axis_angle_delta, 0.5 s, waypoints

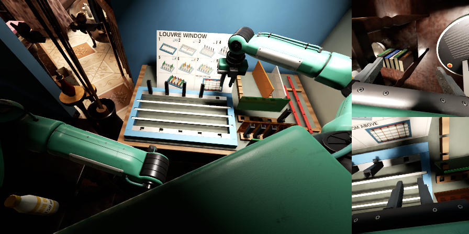R 533 -460 174, 1 0 -100, -48 -87 0, 29. L 298 64 90, 16 46 -87, -66 -61 -44, 110. Base. Head -24 56. Camera 121 -32 712, 52 -22 -83, -40 -92 0

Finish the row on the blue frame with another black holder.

right position: -13.6 -13.7 0.1; rotation: 0.08 0.98 -0.17 0.2
left position: 0.0 0.0 0.0
base: 0.0 0.0 0.0
head: 0.0 -0.1
